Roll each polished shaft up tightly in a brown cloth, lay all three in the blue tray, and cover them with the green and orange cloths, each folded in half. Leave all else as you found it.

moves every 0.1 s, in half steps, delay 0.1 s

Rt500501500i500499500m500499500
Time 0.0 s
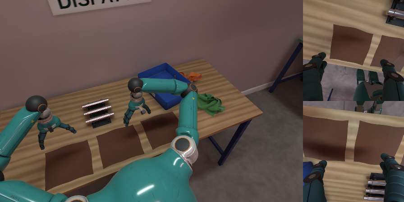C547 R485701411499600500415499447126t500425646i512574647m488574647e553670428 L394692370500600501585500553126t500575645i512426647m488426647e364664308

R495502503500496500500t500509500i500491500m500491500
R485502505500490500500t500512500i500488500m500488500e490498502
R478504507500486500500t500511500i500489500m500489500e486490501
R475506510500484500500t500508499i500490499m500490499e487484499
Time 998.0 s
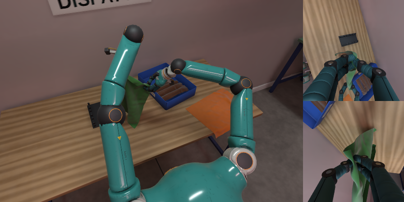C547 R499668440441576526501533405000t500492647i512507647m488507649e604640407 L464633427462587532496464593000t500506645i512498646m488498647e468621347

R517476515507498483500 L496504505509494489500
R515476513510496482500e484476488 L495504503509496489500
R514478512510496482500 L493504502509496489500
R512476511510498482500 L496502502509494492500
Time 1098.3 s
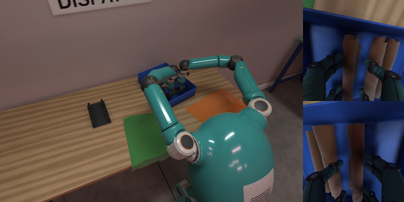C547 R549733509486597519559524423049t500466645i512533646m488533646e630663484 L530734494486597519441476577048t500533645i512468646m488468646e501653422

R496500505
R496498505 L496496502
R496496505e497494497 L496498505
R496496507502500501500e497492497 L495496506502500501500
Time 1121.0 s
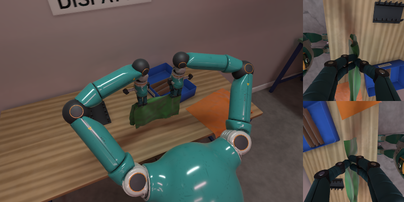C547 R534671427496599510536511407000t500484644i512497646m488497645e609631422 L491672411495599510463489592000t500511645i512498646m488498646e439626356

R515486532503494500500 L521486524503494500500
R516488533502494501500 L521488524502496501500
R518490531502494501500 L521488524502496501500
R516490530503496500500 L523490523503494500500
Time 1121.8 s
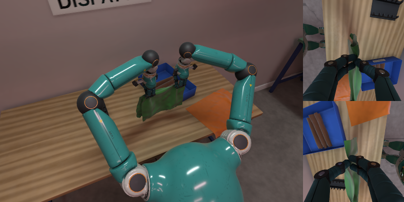C547 R540667440494599513543514411000t500484644i512497646m488497645e614634423 L500668421494599512457486589000t500511645i512498646m488498646e450624364

R513498522503496500500 L518498516503496500500
R510498519 L514498515
R508498518500498500500 L512498513502498501500
R508498515500498500500 L511498512
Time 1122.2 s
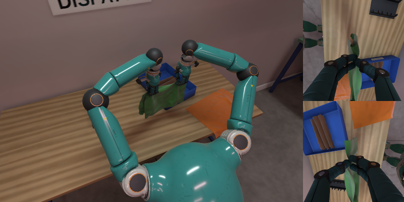C547 R543667444493599513544515412000t500484644i512497646m488497645e615634423 L503667424494599513456485588000t500510645i512498646m488498646e453624366

R505500510 L508500507500498500500
hold
hold
hold
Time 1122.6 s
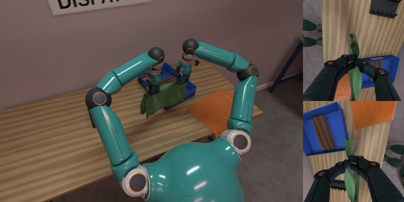C547 R543667446493599513545515412000t500484644i512497646m488497645e616635423 L504667425493599513455485588000t500510645i512498646m488498646e455624367

hold
hold
hold
hold
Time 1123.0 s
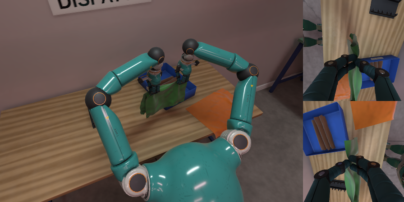C547 R543667446493599513545515412000t500484644i512497646m488497645e616635423 L505667426493599513455485588000t500510645i512498646m488498646e455624367

hold
hold
hold
hold
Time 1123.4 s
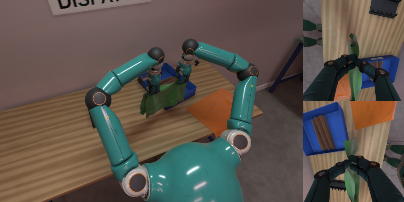C547 R543667446493599513545515412000t500484644i512497646m488497645e616635423 L504667426493599513455485588000t500510645i512498646m488498646e455624367

hold
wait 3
B500499500
B501497501
B502492502
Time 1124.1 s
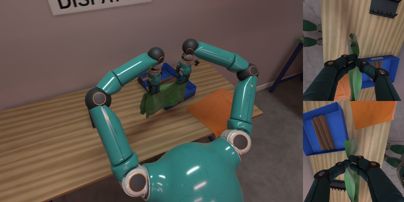C547 R543667446493599513545515412000t500484644i512497646m488497645e616635424 L505667426493599513455485588000t500510645i512498646m488498646e455624368

B504487503
B505483505
B506479506
B508475507
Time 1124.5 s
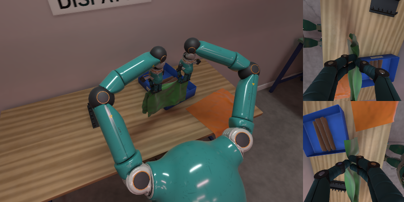C547 R547667450493599513546515413000t500484644i512497646m488497645e620635429 L508667429493599513454485587000t500510645i512498646m488498646e460624371

B509471508
B509468509
B510467509
B511465509
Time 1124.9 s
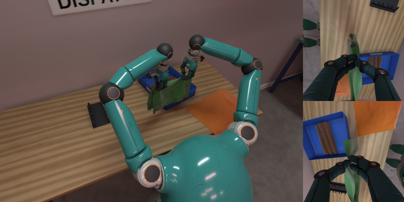C547 R554667458493599513548515414000t500484644i512497646m488497645e629635439 L516667436493599513451485586000t500510645i512498646m488498646e470624377

B511464510
B511463510
B511463510
B511463510
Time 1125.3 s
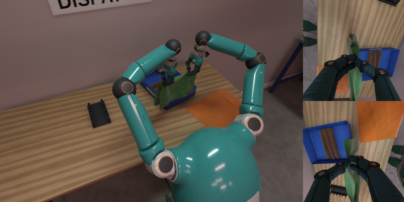C547 R563667468492599513551515415000t500484644i512497646m488497645e638635452 L526667445492599513449485585000t500510645i512498646m488498646e482624385

B510465510
B510467509
B509470508
B508472508
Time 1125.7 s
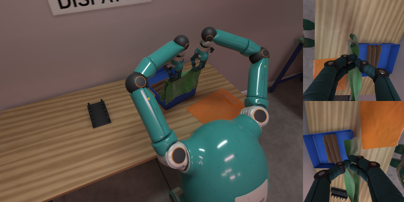C547 R572667478492599513553515417000t500484644i512497646m488497645e647635464 L535667454492599512446485583000t500510645i512498646m488498646e492624392

B507475507
B506480505
B505484504
B504489503
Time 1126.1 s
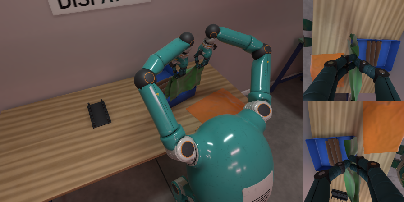C547 R577667485492599512555515418000t500484644i512497646m488497645e652635471 L541667460492599512445485582000t500510645i512498646m488498646e498624397

B502493502
hold
hold
hold
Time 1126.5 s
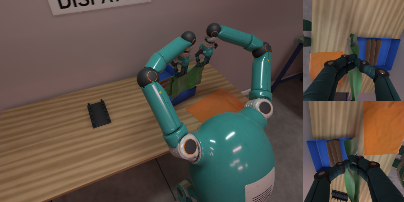C547 R579667487492599512555515418000t500484644i512497646m488497645e653635473 L542667462491599512444485582000t500510645i512498646m488498646e500624398

hold
R502500501
hold
hold
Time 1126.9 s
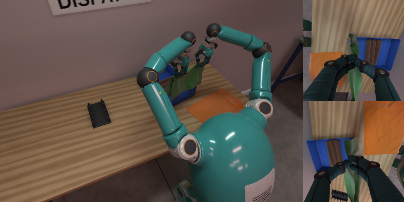C547 R578667487492599513555515418000t500484644i512497646m488497645e653635473 L542667462492599512444485582000t500510645i512498646m488498646e499624398

hold
hold
hold
hold
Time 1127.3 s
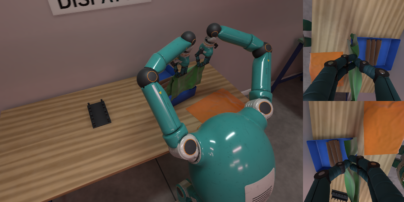C547 R578666487492599513555515418000t500484644i512497646m488497645e653635473 L542667462492599512444485582000t500510645i512498646m488498646e499624398

hold
hold
hold
R499500502 L499500502
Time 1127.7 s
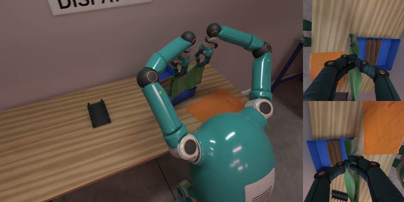C547 R578666487492599513555515418000t500484644i512497646m488497645e653635473 L542667462492599512444485582000t500510645i512498646m488498646e499624398

R496500505 L499500504
R492500506 L495500509
R489502509 L494502513
R487502512 L491502516
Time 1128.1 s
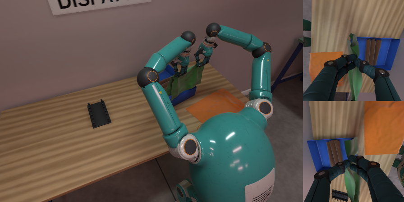C547 R577666488492599512555515418000t500484644i512497646m488497645e651635473 L541667463492599512444485582000t500510645i512498646m488498646e500624399

R485500517 L491502519
R483502517 L489502522
R481502518 L487502523
R479502521 L487502526
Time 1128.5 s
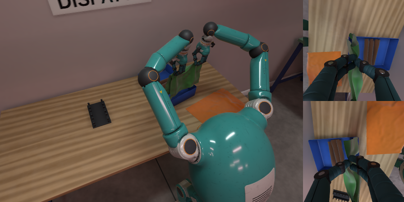C547 R574667491492599512555515418000t500484644i512497646m488497645e647635474 L539668467492599512444485582000t500510645i512498646m488498646e501626401

R477502523 L487502526
R477504523 L486502528
R476504521 L486504531
R475504523 L486504531
